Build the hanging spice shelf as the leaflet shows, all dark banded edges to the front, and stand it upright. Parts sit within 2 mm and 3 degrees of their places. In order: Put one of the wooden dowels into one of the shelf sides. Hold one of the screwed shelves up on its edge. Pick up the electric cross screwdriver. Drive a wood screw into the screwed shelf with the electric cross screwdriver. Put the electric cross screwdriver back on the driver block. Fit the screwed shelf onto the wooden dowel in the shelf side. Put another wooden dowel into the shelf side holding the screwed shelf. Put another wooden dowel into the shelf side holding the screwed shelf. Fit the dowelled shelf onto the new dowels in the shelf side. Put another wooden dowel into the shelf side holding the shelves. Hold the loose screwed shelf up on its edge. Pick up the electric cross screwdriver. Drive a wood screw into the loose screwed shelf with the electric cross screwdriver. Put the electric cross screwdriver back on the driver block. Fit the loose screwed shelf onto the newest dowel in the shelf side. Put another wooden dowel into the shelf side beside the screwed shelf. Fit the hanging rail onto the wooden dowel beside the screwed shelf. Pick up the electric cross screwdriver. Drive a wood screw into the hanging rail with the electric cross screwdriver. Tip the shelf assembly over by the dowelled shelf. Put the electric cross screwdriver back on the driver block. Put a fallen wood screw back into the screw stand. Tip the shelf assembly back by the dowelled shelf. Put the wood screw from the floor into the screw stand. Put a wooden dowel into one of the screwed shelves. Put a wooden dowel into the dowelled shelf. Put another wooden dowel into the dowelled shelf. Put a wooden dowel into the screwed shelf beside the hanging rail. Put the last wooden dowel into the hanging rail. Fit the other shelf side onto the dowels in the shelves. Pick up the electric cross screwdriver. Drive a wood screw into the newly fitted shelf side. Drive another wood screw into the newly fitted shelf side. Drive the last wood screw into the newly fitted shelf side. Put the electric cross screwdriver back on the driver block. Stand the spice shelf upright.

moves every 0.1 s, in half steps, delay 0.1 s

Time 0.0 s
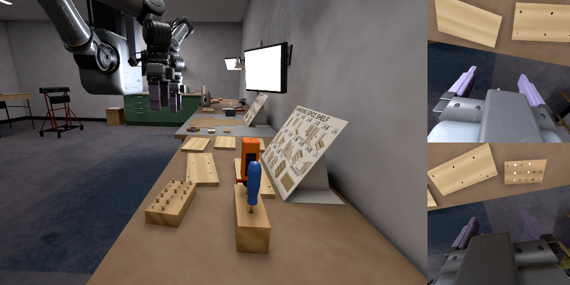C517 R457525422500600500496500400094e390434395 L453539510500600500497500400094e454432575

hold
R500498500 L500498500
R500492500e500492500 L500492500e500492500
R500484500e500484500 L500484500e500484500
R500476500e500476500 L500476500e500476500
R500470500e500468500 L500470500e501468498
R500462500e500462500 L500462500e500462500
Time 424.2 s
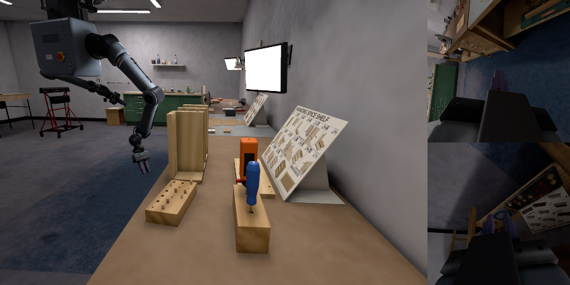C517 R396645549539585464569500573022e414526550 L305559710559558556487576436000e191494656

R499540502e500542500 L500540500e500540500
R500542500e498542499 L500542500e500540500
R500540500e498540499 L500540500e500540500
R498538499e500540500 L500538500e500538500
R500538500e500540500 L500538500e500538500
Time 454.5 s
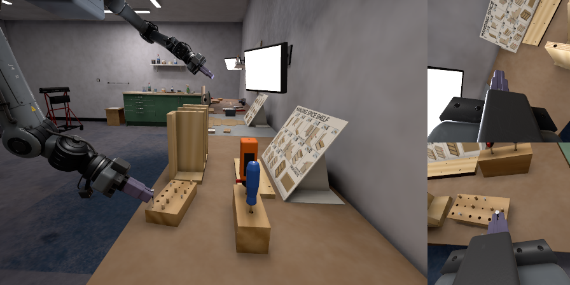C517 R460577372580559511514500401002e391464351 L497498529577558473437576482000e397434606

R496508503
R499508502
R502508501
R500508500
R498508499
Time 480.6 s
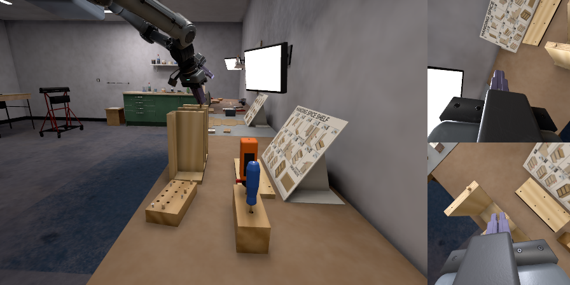C517 R487525472530586541581500441006e438452374 L497498529577558473437576482000e397434606

R498518499
R498518499500500500500
R498516499
hold
hold
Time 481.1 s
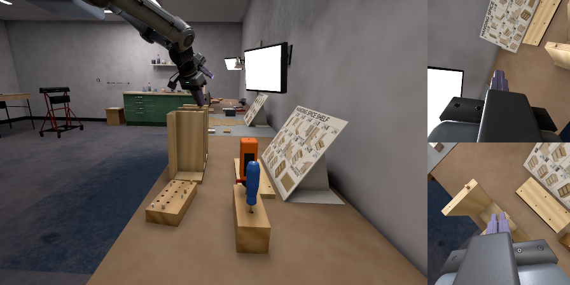C517 R487527472531586542581500441006e437452374 L497498529577557473437576482000e396434606

R500506500500500500500
R501498503501500498514
hold
hold
hold
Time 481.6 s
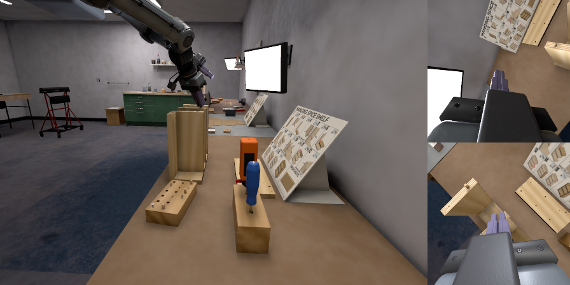C517 R487527472531586542581500441006e437453373 L497498529577558473437576482000e397434606

hold
hold
R501496498
R501482498
R503468499499500502500
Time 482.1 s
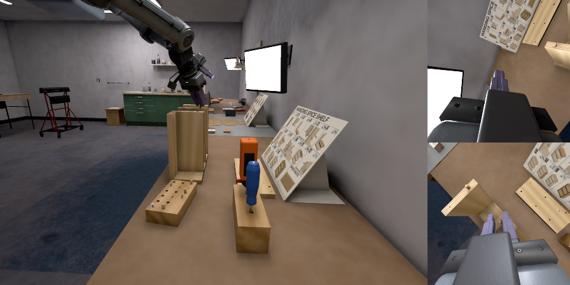C517 R487526472531585542581500441020e437452373 L497498529577558473437576482000e396434606

R514476493490500507500
R520494490483500512500
R517506492487500509500
R506514496
R499518497
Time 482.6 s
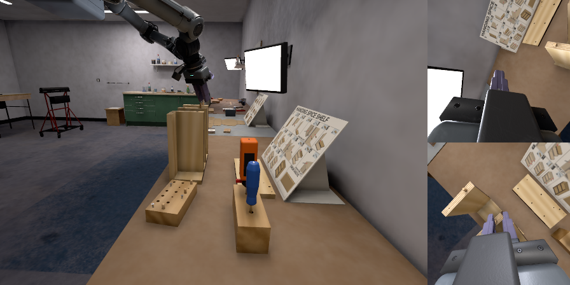C517 R490523470526590534581499441020e442449378 L497498529577557473437576482000e397434606

R497518501
R496524498
R496528498
R496532498
R495536497
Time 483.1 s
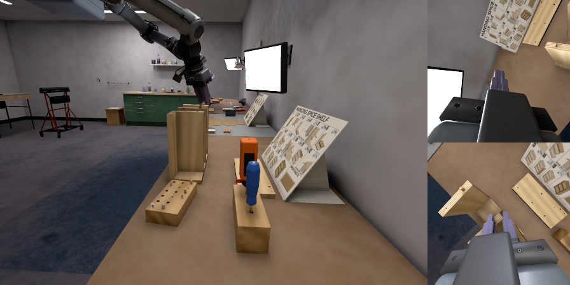C517 R490524470525590535581500441020e442450378 L497498529577557473437576482000e396434606

R495540497
R495542497
R495540497
hold
hold
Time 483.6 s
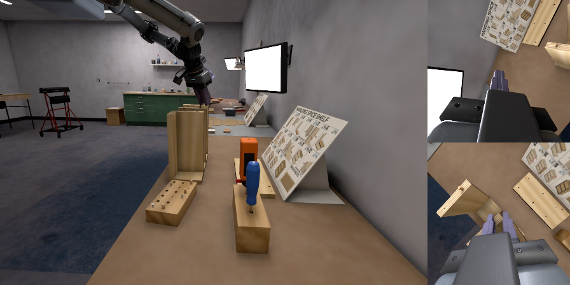C517 R490526470525590536581501441020e441451378 L497498529577557473437576482000e396434606

R495540497
R493542497
R493542497
hold
hold
hold
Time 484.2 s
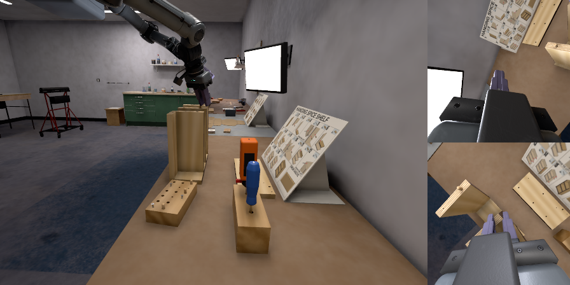C517 R491526470525590536581501441020e441451378 L497498529577557473437576482000e397434606

hold
R494502489498502499500e499494488
R495470473501506498500e496482467
R492464446503512493500e476482438
R490478413504518491500
R480494400505520494500
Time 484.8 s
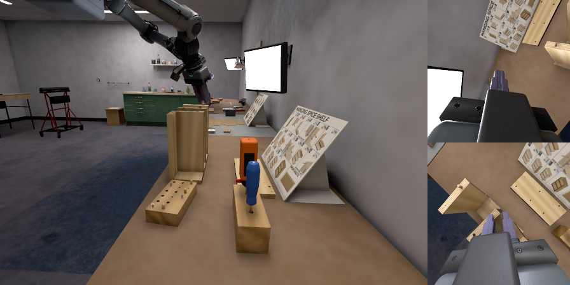C517 R489521461529589536577500436020e436448366 L497497529577557473437576482000e397434606

R480496400505520494500
R482496401505522494500
R481498398505522494500
R481498398505520494500
R481498398504520495500e438452435
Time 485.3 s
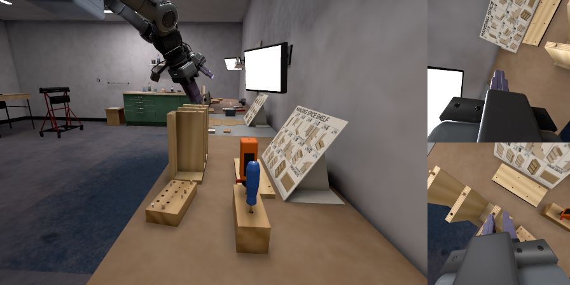C517 R484520433541585533562500422020e417440344 L497498529577558473437576482000e396434606

R482498401504522495500e440450443
R482500401505522494500e440448450
R480508400504522495500
R480516400504524497500
R482534407503528499500
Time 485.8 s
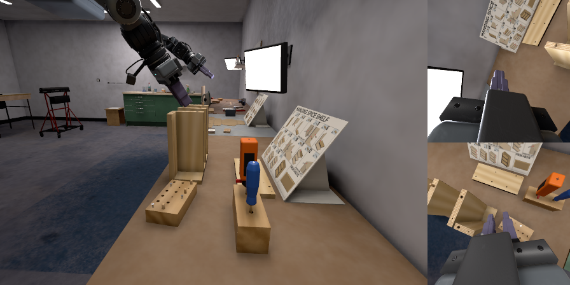C517 R478520406551582526545501411020e402427331 L497498529577558473437576482000e396434606

R483552413502530501500
R485568424500532504500
R486580436498532508500
R488590450498532510500
R490594456498532510500
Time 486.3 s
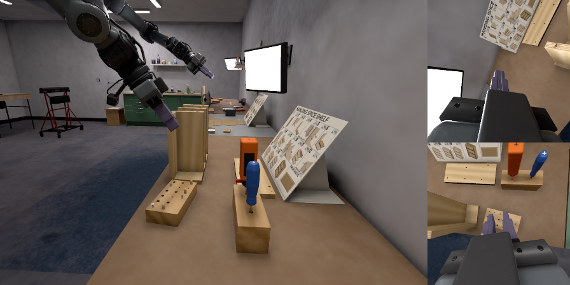C517 R474538384553584511517502401020e399431332 L497498529577558473437576482000e397434606

R488596459499532513500
R488596459499530513500
R490592464498528510500e518552533
R492586470498524510500
R497578479499518506500
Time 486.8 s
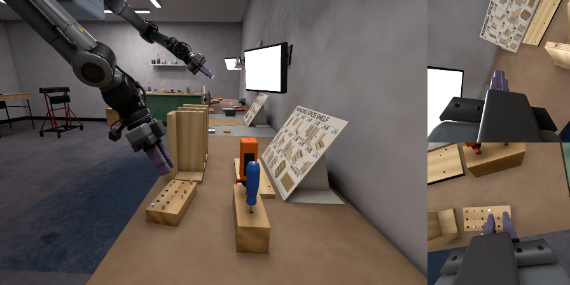C517 R471564374545589496488501401020e403446340 L497498529577558473437576482000e397434606

R495568487500510504500
R494540493
R499510497499502502500
hold
hold
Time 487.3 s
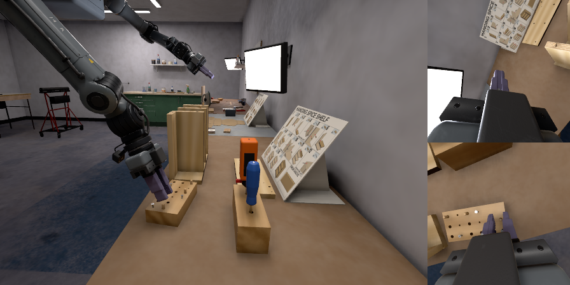C517 R470575371542591492481500402020e404453345 L497498529577558473437576482000e397434606

hold
hold
hold
R500518500
R498534499498500499500
R497536501
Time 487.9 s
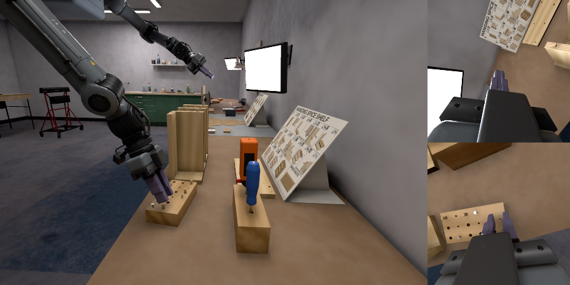C517 R470579371542591492481500402020e404455347 L497498529577558473437576482000e397434606

R498526499
R500514500
hold
R500500500
R500500500500500500480
R500500500
hold
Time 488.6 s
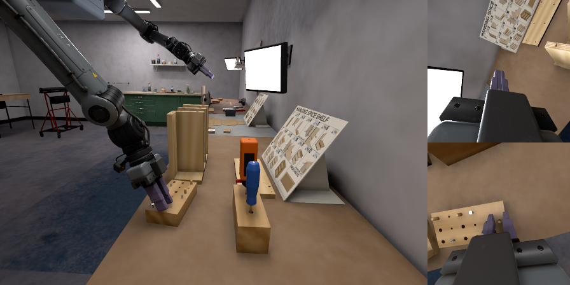C517 R470583371542590492481499402020e404458349 L497498529577558473437576482000e397434606

hold
hold
hold
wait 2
R500480500
R500456500
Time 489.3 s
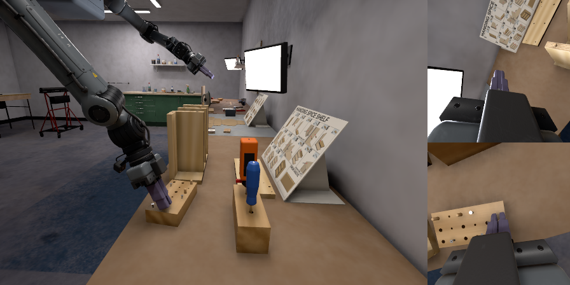C517 R470582371542590492481500402006e404457348 L497498529577558473437576482000e397434606

R501434507502494496500
R502418519501484494500e494444457
R501408527501478494500e493436455
R503402532502476492500e488436459
R502400534501476489500
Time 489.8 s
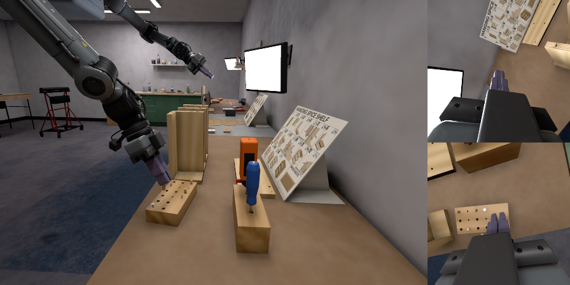C517 R470561375546589497493501400006e401441337 L497498529577557473437576482000e396434606

R504398535501474489500
R504400535502474490500
R504400535502474490500
R502402538502474492500
R503404546502472492500
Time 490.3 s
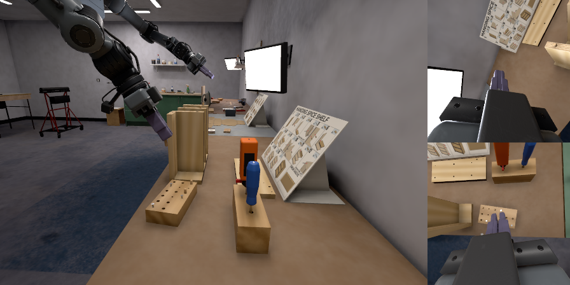C517 R471533385554584510517501402006e396425329 L497498529577558473437576482000e396434606

R501414558501472494500
R499426572500472496500
R500446589498472499500
R499466597496472503500
R497484605496474505500
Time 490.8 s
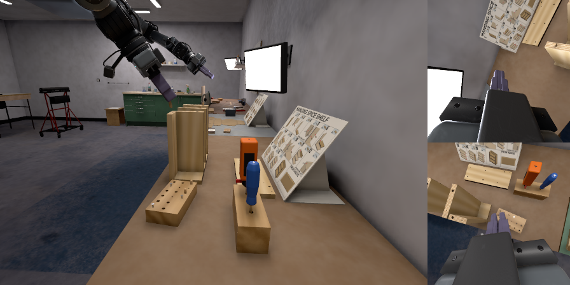C517 R471513405552582524543499410006e399423329 L497498529577558473437576482000e396434606

R496496607496476505500e560558537
R498502607496478505500e570560548
R499506606495478506500e572560558
R496508607494478508500e574560568
R497508605495480506500e573552574
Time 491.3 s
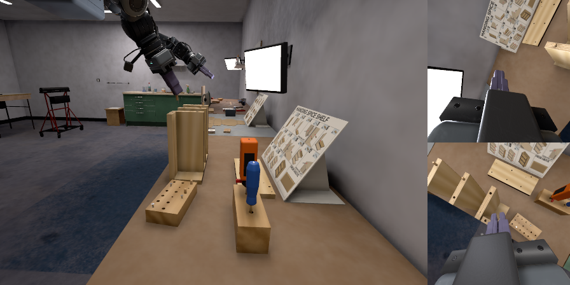C517 R470513434542585531562498422006e417439343 L497498529577557473437576482000e397434606

R497508605495480506500
R495506604495478506500
R496508602495478506500
R497514596495480506500
R497530576497486505500
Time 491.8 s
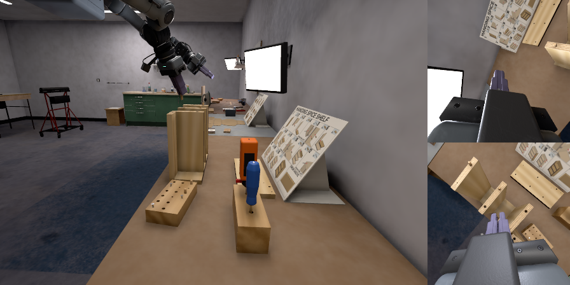C517 R470515462530589534577499436006e435450367 L497498529577557473437576482000e397434606

R497542554498490504500
R497530525499494502500
hold
hold
hold
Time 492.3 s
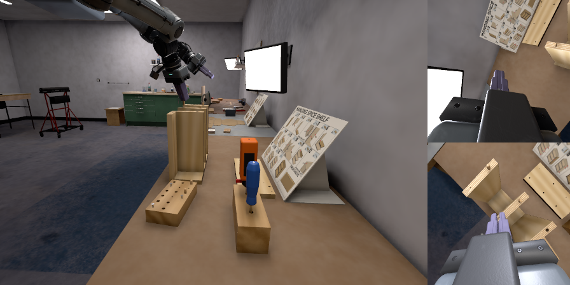C517 R469522472525590535581500441006e437454374 L497498529577558473437576482000e397434606

R500500500
hold
hold
R501508503
R501514503
R499514502
